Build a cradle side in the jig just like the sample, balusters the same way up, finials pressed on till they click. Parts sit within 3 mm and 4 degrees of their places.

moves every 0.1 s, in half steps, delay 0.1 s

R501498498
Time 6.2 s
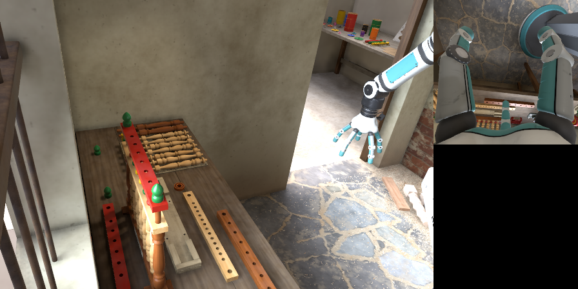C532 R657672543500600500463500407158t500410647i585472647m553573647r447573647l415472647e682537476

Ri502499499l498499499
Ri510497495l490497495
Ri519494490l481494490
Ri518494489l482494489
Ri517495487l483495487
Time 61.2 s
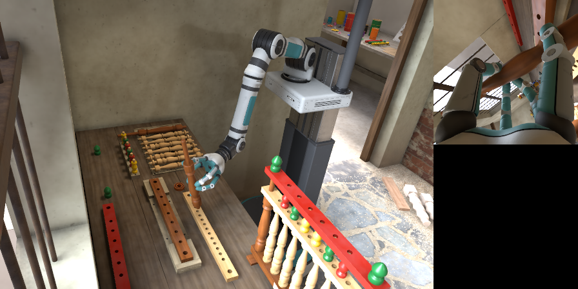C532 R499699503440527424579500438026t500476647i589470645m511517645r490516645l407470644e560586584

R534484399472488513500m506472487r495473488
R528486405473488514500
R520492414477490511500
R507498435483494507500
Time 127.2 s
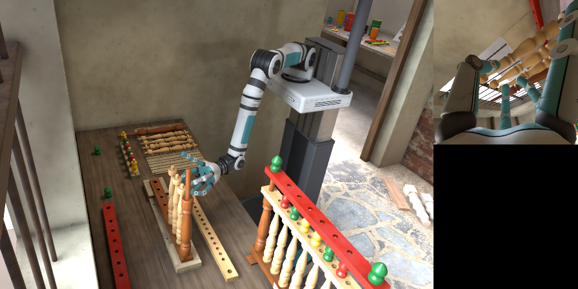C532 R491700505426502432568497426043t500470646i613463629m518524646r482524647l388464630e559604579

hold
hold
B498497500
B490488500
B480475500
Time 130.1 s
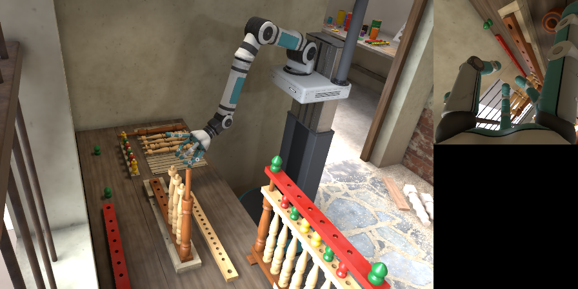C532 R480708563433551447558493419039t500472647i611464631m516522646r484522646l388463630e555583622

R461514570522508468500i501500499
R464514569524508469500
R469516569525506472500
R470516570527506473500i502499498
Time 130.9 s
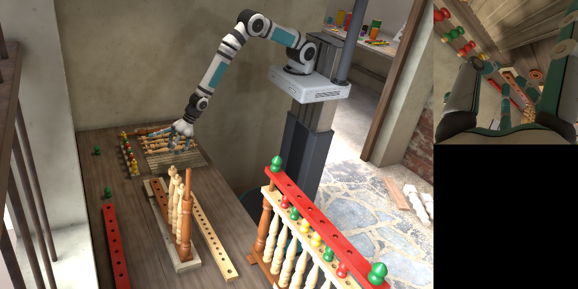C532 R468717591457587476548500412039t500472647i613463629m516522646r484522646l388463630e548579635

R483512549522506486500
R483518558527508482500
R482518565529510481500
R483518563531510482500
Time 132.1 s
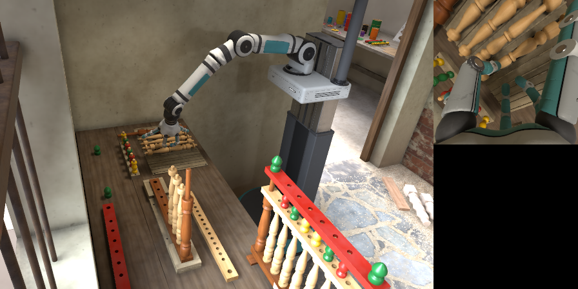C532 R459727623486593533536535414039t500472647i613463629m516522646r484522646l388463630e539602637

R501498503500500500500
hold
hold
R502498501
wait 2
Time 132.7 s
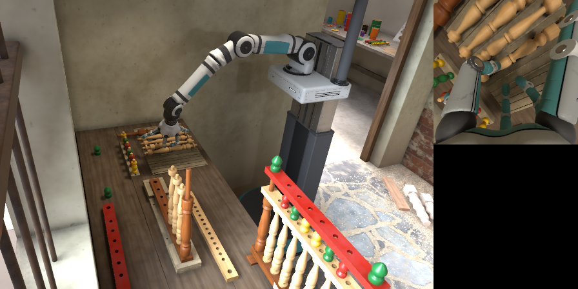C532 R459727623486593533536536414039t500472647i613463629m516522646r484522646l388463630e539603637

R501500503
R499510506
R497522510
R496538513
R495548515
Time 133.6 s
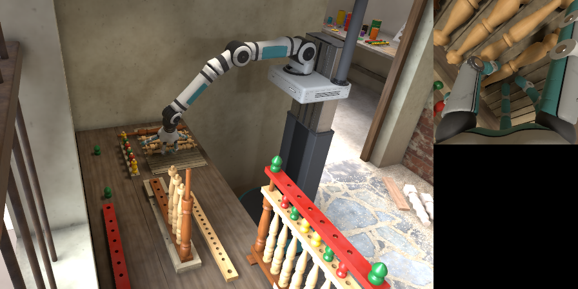C532 R457739627486593533536536414039t500472647i613463629m516522646r484522646l388463630e537615639

R500506504
hold
hold
Rt500502500m499500501r500500501
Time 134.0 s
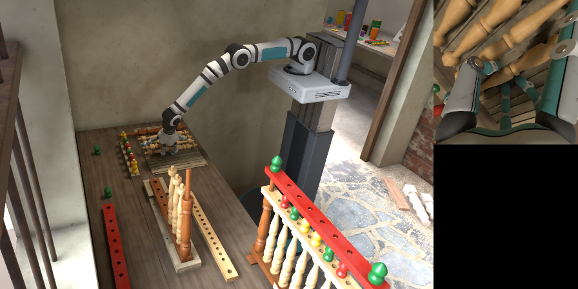C532 R457742627486593533536536414038t500472647i613463629m516522646r484522646l388463630e537618639

Rt500505500m497497501r502497501
Rt500508500m495494501r504494501
Rt500510500m493492500r506492500
Rt500505500m496496500r504495500
Rt500499499m499500499
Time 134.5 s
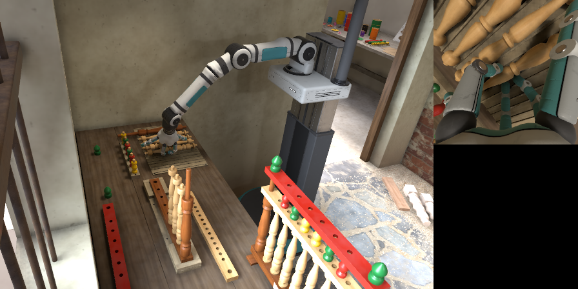C532 R457741627486593533536536414026t500479647i613463629m513517647r487517647l388463630e537617639

Rt500514492i498501502m493490494r507490494l501501501
Rt500526483i495502504m487482487r512482487l504502503
Rt500534476i493502506m484475481r516476480l506502506
Ri494502505l506502505
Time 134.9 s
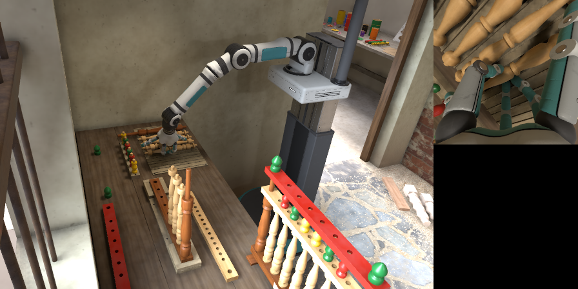C532 R456742627486593533536536414021t500481646i611464631m509515646r490515646l390464631e537618639

Ri494502505m489476483r513475482l506502505
Ri494502505m490475483r512475482l506502505
Ri494502504m491475483r511475482l506502504
R505500504i494502504l506502504
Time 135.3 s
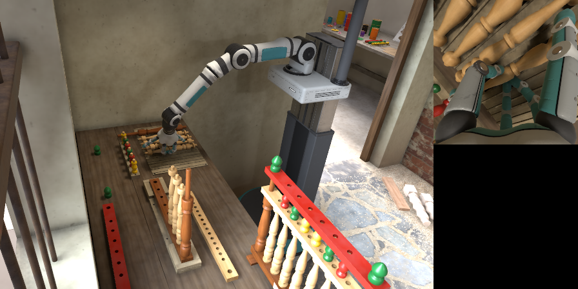C532 R456742627486593533536536414019t500482646i603466637m507515645r492515645l397467637e537618639

R506494501
R508484497t500532476i495502503m492474483r510474482l505502503
R510462489
R510446478497498501500i496501502m493474483l504501502
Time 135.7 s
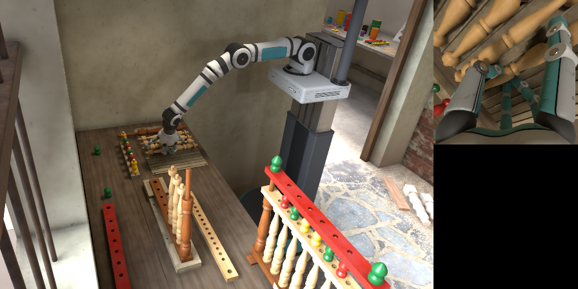C532 R457741627486593533536536414019t500482646i597468641m507515645r492515645l403469641e537616639

R510442461487494505500i496501502r509474482l504501502
R510448443476488508500
R510454434471486510500i497501501r508474483l503501501
R512458430470486512500m494474484l503501501
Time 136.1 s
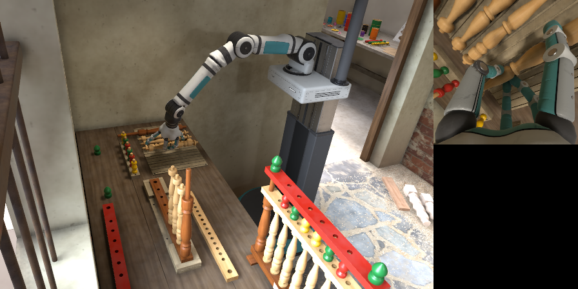C532 R459730618481595524539529413019t500481646i592470644m508515645r492515645l408470644e539602637

R514458429468488516500i497501501r507474483
R517456428468488516500
R519456429470488516500
R521458430471488519500m495474484r506473483
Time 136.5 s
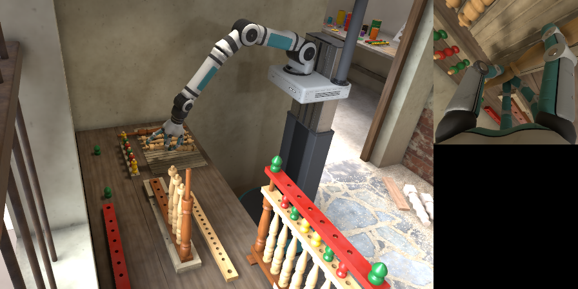C532 R461721601469595499545514412019t500481646i589471645m508515645r492515645l410471645e543588636

R523460429471488519500
R524460432471490519500
R522466442476492517500m496473484r505473484
R522474451481492515500
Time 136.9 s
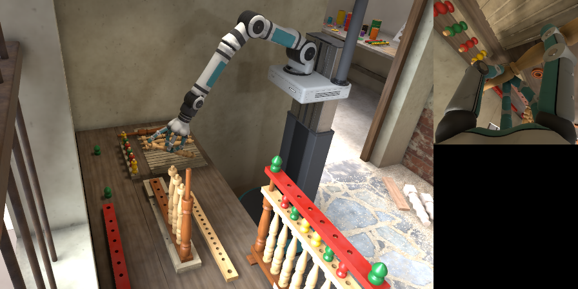C532 R465712585457587477551503414019t500481646i589471645m508515645r492515645l410471645e548579634

R523478453481494515500
R526476446480494519500m497473485r504473484
R530470434478492523500
R531468426476492526500
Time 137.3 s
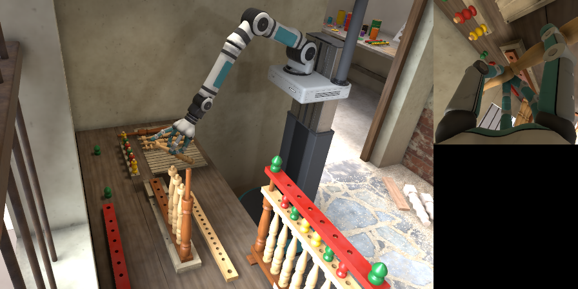C532 R469707573448577463556497417019t500481646i589471645m508514645r492515645l410471645e552577631

R534470425475492528500m498473484r503473484
R536474426475492528500
R534476425475492528500
R534478425477492529500m499473484r502473484
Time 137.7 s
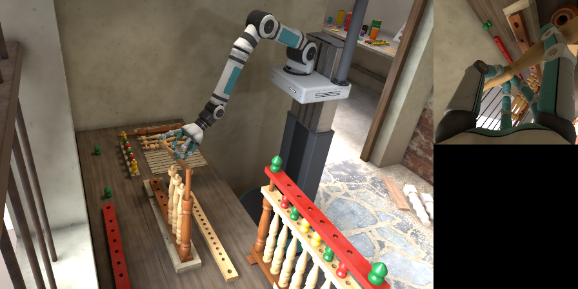C532 R476700556437557447561495421019t500481646i589471645m509514645r492515645l410471645e556578624

R535480428477494529500
R537482429477496529500
R537482429477496529500t500533475m500473485r501473485
R536482431477496529500
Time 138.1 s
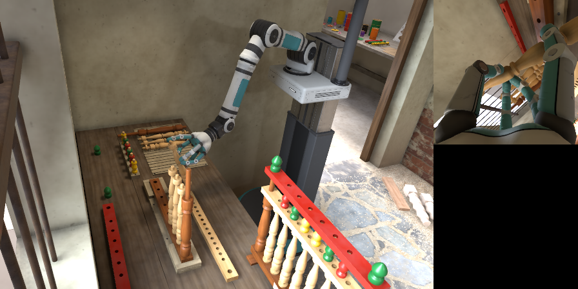C532 R483696539430533437566496425019t500481646i589471645m509514645r492514645l410471645e561586615

R536484435477496529500
R528488442481498526500
R516496452483500521500m501473485r500473485
R504502469490500511500
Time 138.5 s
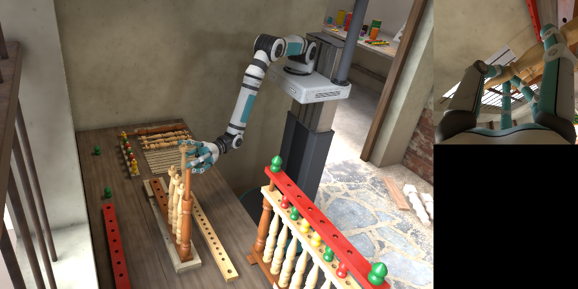C532 R489692524427508432568499427019t500481646i589471645m509514645r491514645l410471645e565598606

R494508484
R491504496m502473486r499473485
hold
R501496503
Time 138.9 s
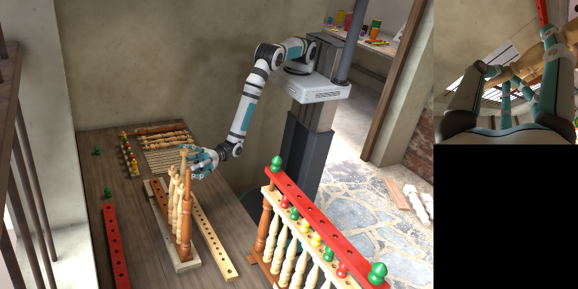C532 R489694519427502432568499427019t500481646i589471645m509514645r491514645l410471645e566605604

hold
R501496503499500502500m503473486r498473486
R501498503
hold
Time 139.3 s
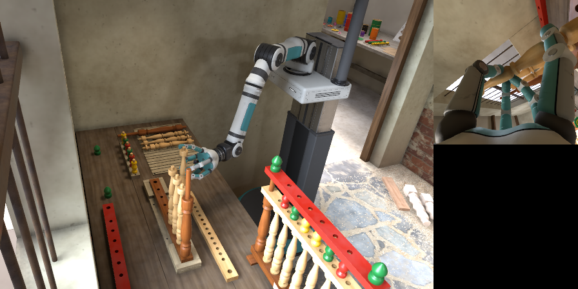C532 R489694519427501432568499427019t500481646i589471645m509514645r491514645l410471645e566605604

hold
R496496498m504473486r497473486
R490496493
R479496483
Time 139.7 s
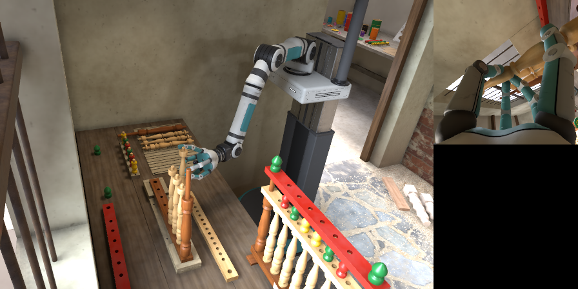C532 R488694518427501432568499427019t500481646i589471645m509514645r491514645l410471645e566606604

R470496474
R466496470498500499500t500534474m505473486r496473486
R466494470
R468496474
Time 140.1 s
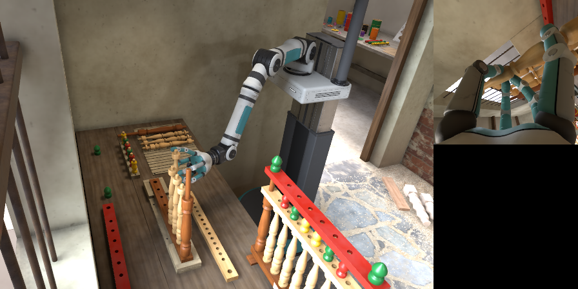C532 R481694512427501432568498427019t500481646i589471645m510513645r490514645l411471645e565611605

R475496479
R483496485
R490496493
R496496498
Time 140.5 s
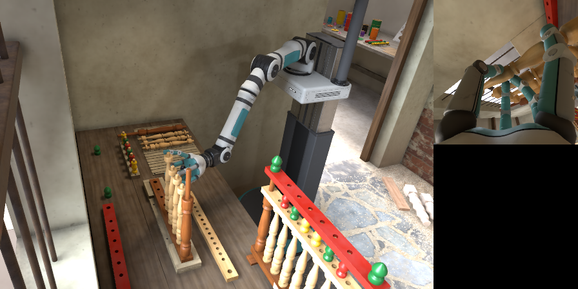C532 R476693507427501432568498427019t500480646i589471645m510513645r490514645l410471645e564617605

hold
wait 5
R503498504
R504502502
R504506502
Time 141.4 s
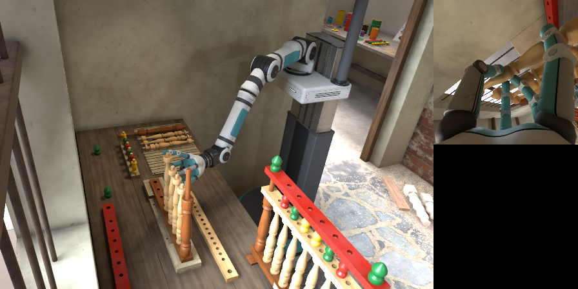C532 R475693507427501432568498427019t500480646i589471645m510513645r490514645l410471645e564618605

R504508502
R501508503
R501506503
R501506503
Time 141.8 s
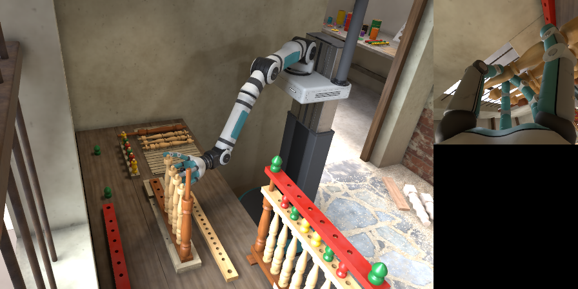C532 R476696507427501432568498427019t500480646i589471645m510513645r490514645l410471645e564620605

R503504504m505474487
R503502504
hold
R501498503
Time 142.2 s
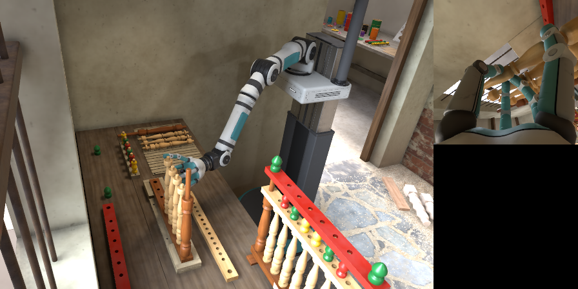C532 R476697507427501432568498427019t500481646i589471645m510513645r490514645l410471645e564622605

hold
hold
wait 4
R500502504498500499500t500530478m507477490r494477490l501500500
R500506504t500526482m507481492r494481492
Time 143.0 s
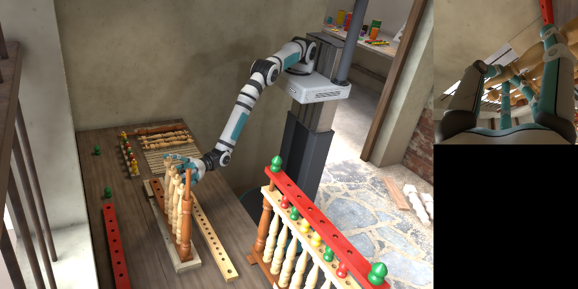C532 R476698507427501432568498427019t500481646i589471645m510513645r490514645l410471645e564622605

R502508505498500499500t500524485m506484494r496483494
R502504505t500518490m499491496r502491496
Rt500506497m500496499r500496499
Rt500499500m499500500r500500499
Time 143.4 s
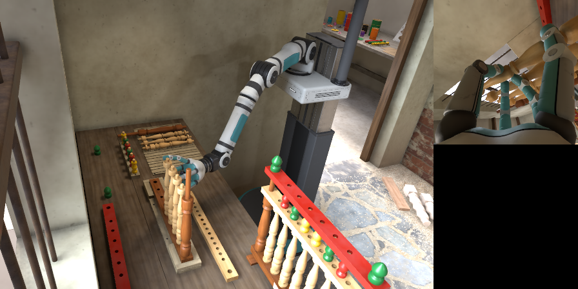C532 R476699507427500432568497427021t500480646i589471645m512513646r488514646l412471645e564624605

R501500503m500500499r500500499
Rt500500499m501500499r499500499
Rt500500499m502500500r499500500
Rt500497500i508497496m503504500r497504500l492497496
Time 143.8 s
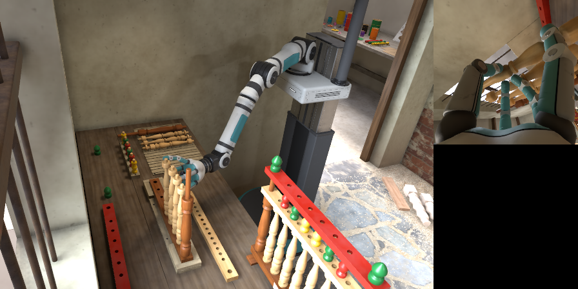C532 R476700507427501432568497427023t500479646i589471645m511514646r488514646l412471645e564625605

Rt500493501i515495491m504508501r496507501l488496493
Rt500492501i516495490m505509501r495509501l483495490
Rt500495500i515495490l487496492
Ri510497492l491497494
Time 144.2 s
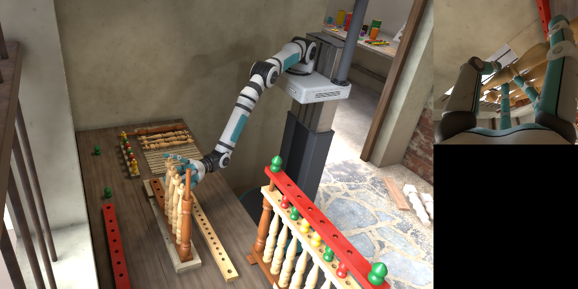C532 R476700507427501432568497427037t500472647i601467638m516520646r484520646l400467639e564625605

Ri506498495l493498494
Ri504499497m500501500r500501500
Rl496499497
Rl498499498
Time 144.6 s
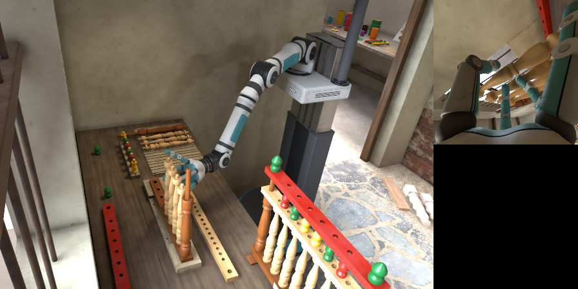C532 R476700507427501432568497427043t500470646i612464630m518524647r482524647l389464631e564624605

hold
hold
hold
hold
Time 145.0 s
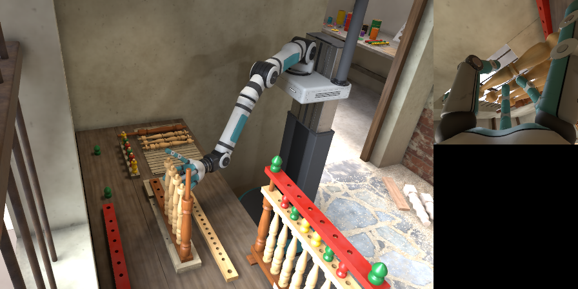C532 R476700507427501432568497427043t500470646i613463629m518524647r482524647l388463629e564624605

hold
hold
hold
hold
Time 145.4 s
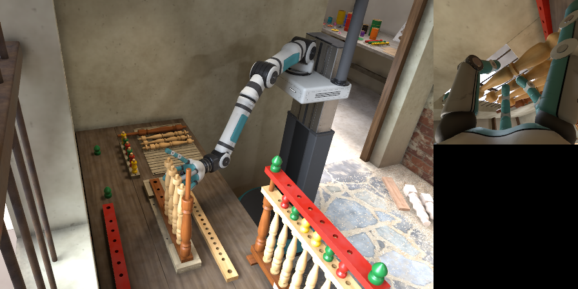C532 R476700507427501432568497427043t500470646i613463629m518524647r482524647l387463629e564624605

hold
hold
hold
hold
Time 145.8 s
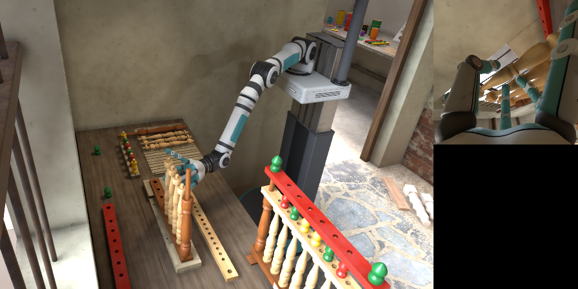C532 R476700507427501432568497427043t500470646i613463629m518524647r482524647l387463629e564624605

hold
hold
hold
R508496511
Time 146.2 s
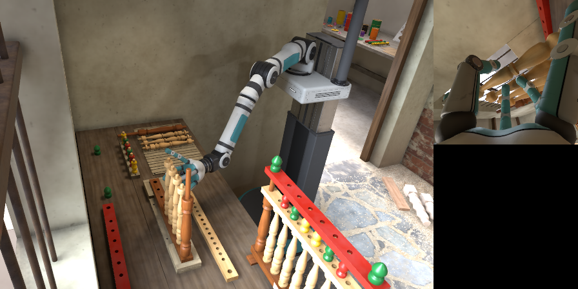C532 R476700507427501432568497427043t500470646i613463629m518524647r482524647l387463629e564624605

R516496517
R531496528
R539496539t500501500m499498500r501498500
R534496543497504496500t500502499m498498499r502498499
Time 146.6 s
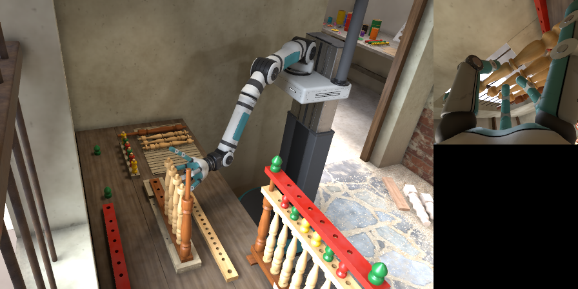C532 R480700511427501432568497427043t500470646i613464629m518524647r482524647l387463629e564620605

R522496542495510491500t500508497i498501502m496494497r504494497l503501503
R504500538491518487500t500501500i500499500m499499500r501499500l499500500
R491502533486524482500t500504499i499500501m497497499r502497499l502501502
R482504533485528480500t500497502i501500499m501502502r499502502l499500499
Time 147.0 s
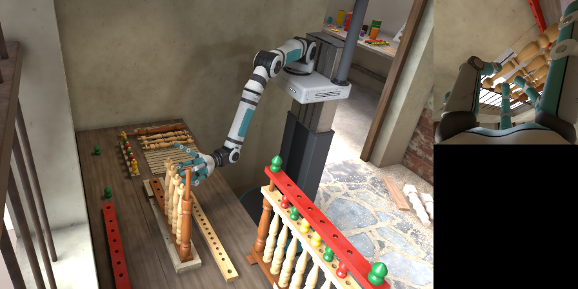C532 R483700520421503439560488421035t500475645i612463630m515521646r485521645l387463629e566613604

R481502535486528478500
R482502538484528479500i501500499m502502501r499502501l496499496
R481502540484528479500i502499498
R480504541485528480500
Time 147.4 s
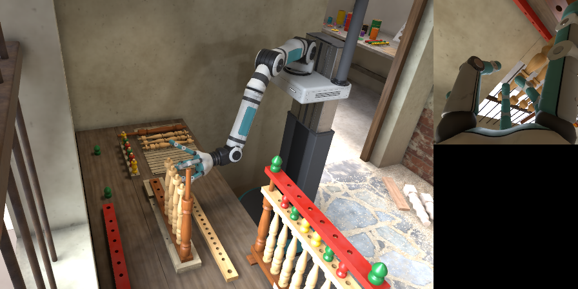C532 R479701527411511456540471413038t500473647i611464631m516522647r484522647l390464632e567610603

R482504542485530481500
R483506543483530481500i500500499
R484506546483528481500
R484504548482528482500
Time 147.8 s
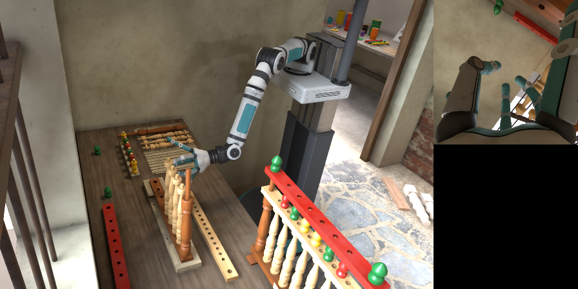C532 R475703537406520473516456412039t500472647i612464630m516522647r484522647l389464631e568608603

R485506548482530482500
R487508549482530482500i500500501
R487506549481530484500
R486506551483530485500i500500501
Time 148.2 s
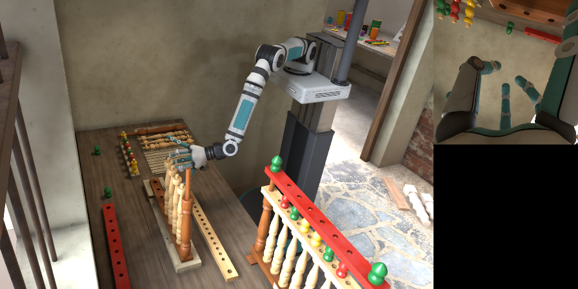C532 R471706547405530491490443418039t500472647i613463629m516522647r484522647l389464631e567606604

R488508552483530485500
R489508555480530486500
R489508555480530486500i501500499
R489508555480530486500
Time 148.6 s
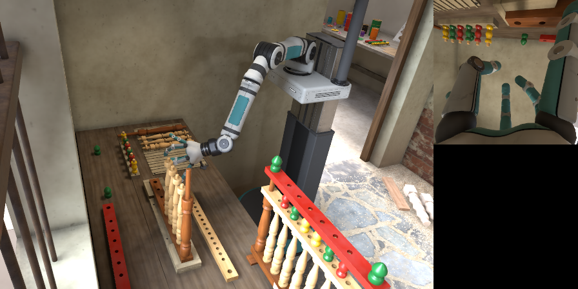C532 R469708559408540506467435432039t500472647i611464631m516522647r484522647l389464631e565604605

R489508555482530487500
R490508557482530487500i502499498
R492508558481530489500
R494508559481530489500
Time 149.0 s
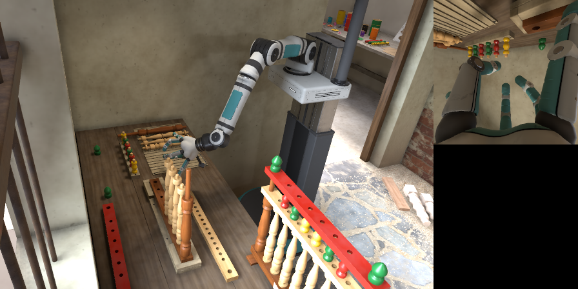C532 R467711571416550520447431451039t500472647i612464630m516522647r484522647l389464631e562601608

R494508559481532489500
R494508559481532489500
R494510562481532489500
R495510560482532491500
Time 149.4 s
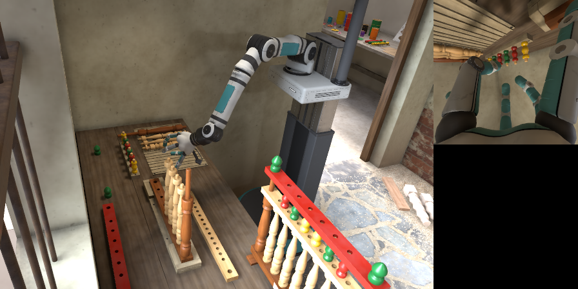C532 R465714583426560530433430475039t500472647i613463629m516522647r484522647l389464631e558599612

R495508560482532491500
R497508561482532491500
R497508561482532491500
R499508562482532491500
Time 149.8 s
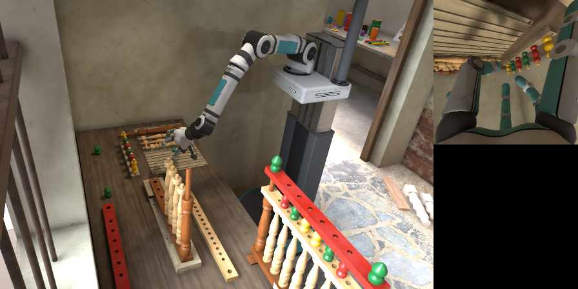C532 R465716596439569538426433502039t500472647i613463629m516522647r484522647l389464631e554596617

R500508560481534493500
R500508560483534494500
R502510559483532494500
R502510559483532494500
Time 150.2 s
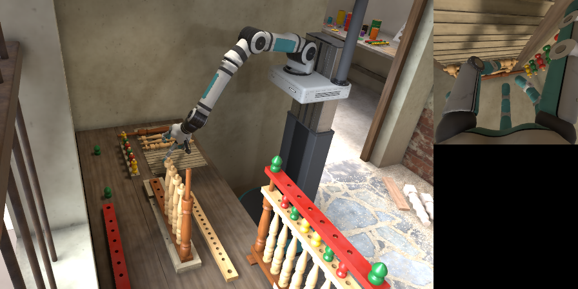C532 R465719609452577541426439529039t500472647i613463629m516522647r484522647l389464631e550594623

R502510559483534494500
R502508559483534494500
R502508556484534497500
R502508555484534497500
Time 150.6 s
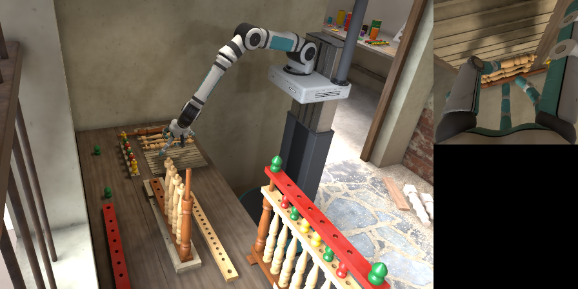C532 R466722621466584541435447554039t500472647i613463629m516522647r484522647l389464631e545592630

R505510554484534497500
R505508554484534497500
R503508553484534497500
R502508546486530497500
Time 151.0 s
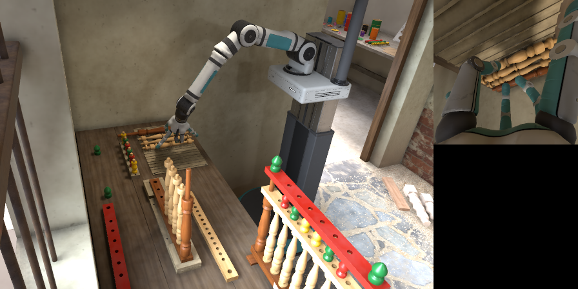C532 R467724632478590538451456575039t500472647i613463629m516522647r484522647l389464631e542591637

R503508539489526499500
R502504528492518498500
R502500519494512499500
hold
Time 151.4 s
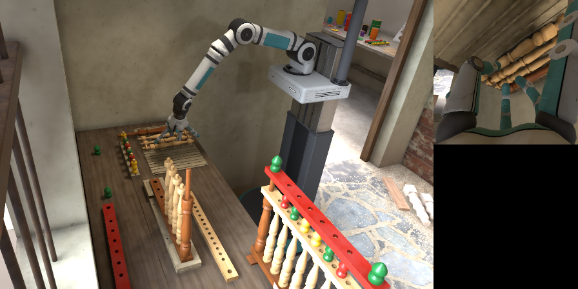C532 R467726639485593534464463586039t500472647i613463629m516522647r484522647l389464631e539591643

hold
R502500501
hold
hold
